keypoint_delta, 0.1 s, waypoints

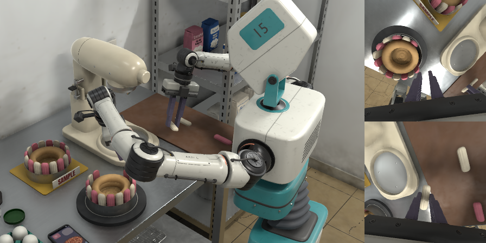R 1 1112 1733, -18 96 -22, 91 25 32, 25. L -162 1051 1449, 20 95 26, -18 -22 96, 20. Camera 1204, 2 54 84, 100 -3 0

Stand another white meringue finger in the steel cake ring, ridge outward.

R500496462483487488478489464 L520496499530481521510495524
